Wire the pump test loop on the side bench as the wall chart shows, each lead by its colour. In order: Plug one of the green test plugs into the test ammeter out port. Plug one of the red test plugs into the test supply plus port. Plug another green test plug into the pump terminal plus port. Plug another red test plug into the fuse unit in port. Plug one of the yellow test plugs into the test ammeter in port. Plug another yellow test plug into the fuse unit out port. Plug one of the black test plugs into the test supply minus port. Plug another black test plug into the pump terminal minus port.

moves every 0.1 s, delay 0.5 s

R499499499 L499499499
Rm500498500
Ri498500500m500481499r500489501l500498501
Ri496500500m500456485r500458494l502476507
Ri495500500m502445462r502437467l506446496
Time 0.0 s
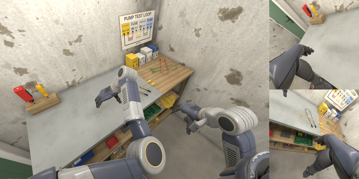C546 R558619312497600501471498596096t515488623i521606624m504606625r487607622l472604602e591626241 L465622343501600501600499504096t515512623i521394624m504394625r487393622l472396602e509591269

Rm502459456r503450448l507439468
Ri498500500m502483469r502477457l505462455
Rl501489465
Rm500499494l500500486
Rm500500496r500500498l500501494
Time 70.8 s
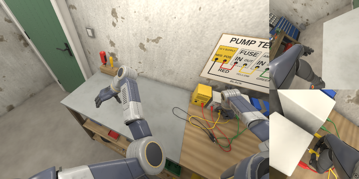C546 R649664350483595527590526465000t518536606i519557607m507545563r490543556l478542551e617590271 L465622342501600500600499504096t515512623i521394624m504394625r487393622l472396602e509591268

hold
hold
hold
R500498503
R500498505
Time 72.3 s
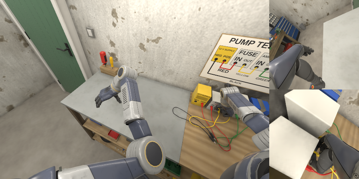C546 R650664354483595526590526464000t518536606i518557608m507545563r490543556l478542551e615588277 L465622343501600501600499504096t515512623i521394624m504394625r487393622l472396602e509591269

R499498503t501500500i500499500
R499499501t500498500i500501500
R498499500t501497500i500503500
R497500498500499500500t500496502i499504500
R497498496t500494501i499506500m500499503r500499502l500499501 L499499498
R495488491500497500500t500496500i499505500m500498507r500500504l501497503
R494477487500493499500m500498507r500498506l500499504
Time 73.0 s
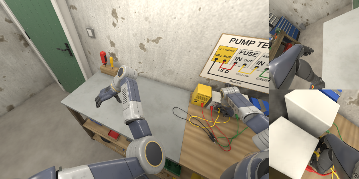C546 R651664354484595527590526464001t517535606i518558608m507545563r490543556l478542551e615588276 L465622343501600501600499504096t515512623i521394624m504394625r487393622l472396602e509590269

R492475485499484499500i500501500m499500506r500499503l501499503
R490480485499474499500i500499500m499500505r500497504l501500506e513491470
R490486487499469498500i500499500r500498503e511492470
R491491489499468498500m500500502r500499503l500500504e508494474
R491495491500468498500m500501501r500500502
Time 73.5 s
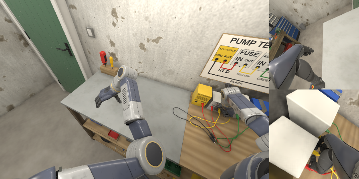C546 R649661352483595527591525468010t517529606i517565608m507543567r490542559l478540553e618587269 L465622342501600500600499504096t515512623i521394624m504394625r487393622l472396602e509590268

R492496492500468498500
R491497491500468498500r500501501
R491496491501468498500e502497481
R491496491501468498500e502496484
R491496491501468498500e501498486
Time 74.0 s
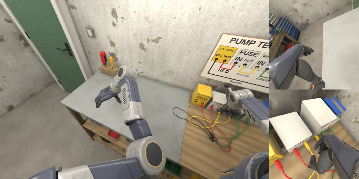C546 R644653345476596514596522516010t517529606i517565608m506543573r490540565l479539559e624584254 L465622342501600500600499504096t515512623i521394624m504394625r487393622l472396602e509590269

R491497491501468498500
R491497491502467499500
R491498491502467499500
R491499491502468499500
R490500491502468499500e498506501
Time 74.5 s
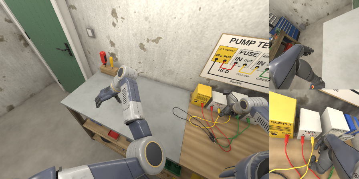C546 R640651341475597500571518568010t517529606i517565608m506544574r490540566l478539560e625583244 L465622342501600500600499504096t515512623i521394624m504394625r487393622l472396602e509591269

R490501491502468499500e498505504
R491501491502467499500e497507508
R491502490502467500500e497507511
R490503491503468500500e499504514
R490504491503468500500e500501517
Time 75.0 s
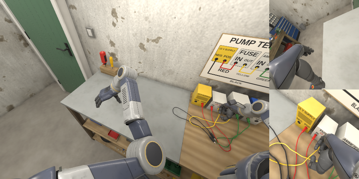C546 R636651336480598490520514597010t517529606i517565608m506544574r490540566l478539560e623586241 L465622342501600500600499504096t515512623i521394624m504394625r487393622l472396602e509591269

R491505490502467500500
R491505490502467501500
R490505491502468501500
R491505491501468501500
R491505490501468501500e498495526
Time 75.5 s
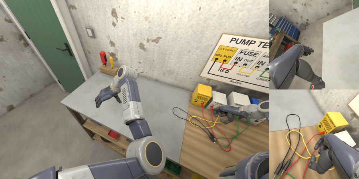C546 R631652331489598485461509592010t517529606i517565608m506544574r490540566l478539560e623589246 L465622342501600500600499504096t515512623i521394624m504394625r487393622l472396602e509590269

R491505490501468501500e497494525
R491505490501468502500e495496525
R491505490501468502500e495497525
R491505491501469502500
R491504491500470502500
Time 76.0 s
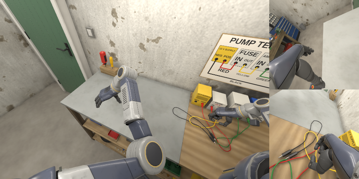C546 R627656327496599484419506558010t517529606i517565608m506544574r490540566l478539560e621589255 L465622342501600500600499504096t515512623i521394624m504394625r487393622l472396602e509591269

R492504492500476501500
R495502494500484501500
R497501496500491500500
hold
R499499499500500500500
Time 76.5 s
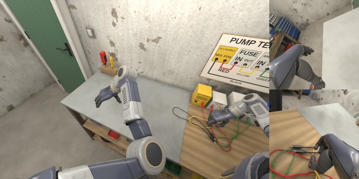C546 R623659322501599486400502502010t517529606i517565608m506544574r490540566l478539560e619587267 L465622342500600500600499504096t515512623i521394624m504394625r487393622l472396602e509590268

hold
hold
R499506499500499500500t500501500
R499513499500498500500t501504499i501496499r500500499l501500499
R498517498500498500500t500502500i500498500r500500501l501500500
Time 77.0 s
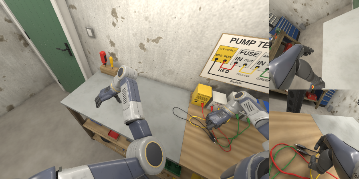C546 R621660320504599487403500474010t517529606i517565608m506544574r490540566l478539560e618587270 L465622342501600500600499504096t515512623i521394624m504394625r487393622l472396602e509590268

R499518498500498499500t501504498i501495498m500500499r500500499l500500499
R499516498t500499500i499500500m500500501r500500501l500499500
R499513497t500499501m500500501
R500508496500500500500i500502501
R500504495
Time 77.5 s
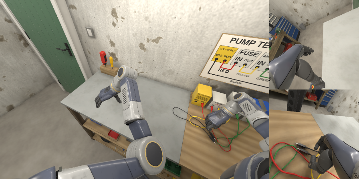C546 R621664320503599487404500473007t517531606i518563608m506544574r490540565l479539559e616589273 L465622342501600500600499504096t515512623i521394624m504394625r487393622l472396602e509590268

R500501494
R501500492e503498497
R501500492
R501500492
R500500493
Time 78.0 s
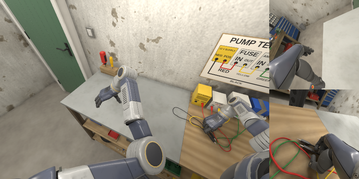C546 R622672319504599487404500472007t517531606i518563608m506544574r490540566l479539559e614592275 L465622342501600500600499504096t515512623i521394624m504394625r487393622l472396602e509590268

R500499494i499500500
R500499495
Rt502499500i499499500
R499500498
Rt501504500i500496500
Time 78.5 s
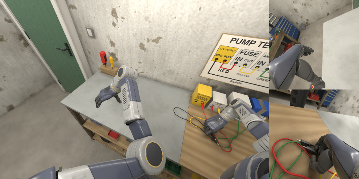C546 R622672316504599487404500472007t516531606i518563608m506544574r490540566l479539559e615592272 L465622342501600500600499504096t515512623i521394624m504394625r487393622l472396602e509590268

Ri501495500
Ri501495500
Rt501503500i501495500
Rt501503499i500496498r500500499
Rt502513493i502487492m500500497r500500497l500501498
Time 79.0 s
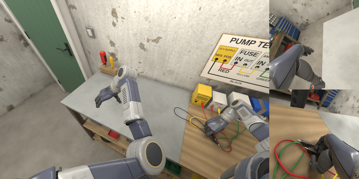C546 R623672315504599487404500472007t517531606i518563608m506544574r490540566l479539559e616592271 L465622342501600500600499504096t515512623i521394624m504394625r487393622l472396602e509590268

Rt504521487i505480486l501500497
Rt504523485i505479485m500500497r500500497l501501497
Rt504521487i505480486m500500497r500500497l501501497
Rm500500497r500500497
Rt504522486i505479485m500500497r500500497l500500498
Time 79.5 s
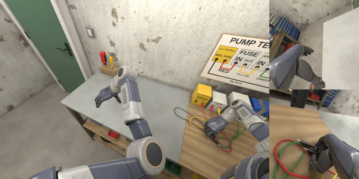C546 R623672315504599487404500472002t517534606i518558608m506544574r490540566l479539559e616592271 L465622342501600500600499504096t515512623i521394624m504394625r487393622l472396602e509591268

Ri505478484m500500497r500500497l500500498
hold
R499497499m500500497r500501497l500501498
R499487499500503500500
R498477501500507500500t503523485m500500497
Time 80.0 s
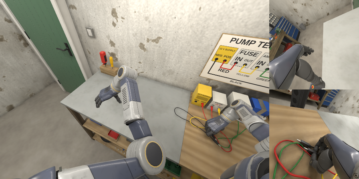C546 R623672315504599487404500472000t517536605i518557608m506544569r490540561l479540555e616592271 L465622342501600500600499504096t515512623i521394624m504394625r487393622l472396602e509590268

R497473504501516500500
R496476506500525500500i505477484m500501498r500501499l500501499e508495480
R495482508500530500500e506500478
R495487509500531501500e503503475
R495490508501531501500t504523484i505478482r499502499e503506474
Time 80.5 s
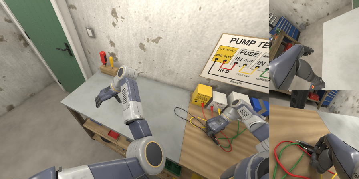C546 R623669315504599486403500475000t517536606i519557608m506544565r490541557l479541552e617590268 L465622342501600500600499504096t515512623i521394624m504394625r487393622l472396602e509590268

R495492508501531500500e501507473
R495492508500532500500e499508472
R495492508500532501500e498508472
R495492508501531501500e496509472
R495492508501531500500e495508473
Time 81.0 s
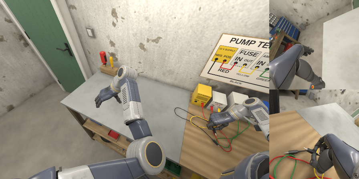C546 R621659320496599486403500523000t517536606i518557609m506545562r490542556l478542551e621591255 L465622342501600500600499504096t515512623i521394624m504394625r487393622l472396602e509591268

R495492508501531500500e494506474
R494493508501531500500e494505476
R495493508501532500500e495503479
R494494508500532500500
R494496508500531500500
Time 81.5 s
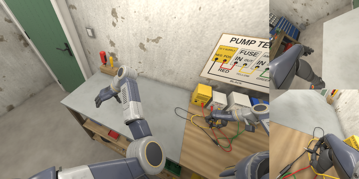C546 R618655325489599490428499570000t517536606i519557609m506545562r490543556l478542551e620594243 L465622342501600500600499504096t515512623i521394624m504394625r487393622l472396602e509590269

R494497508501531500500
R494498508501532500500
R494499508501532500500
R494500508500531500500
R495501509500531500500
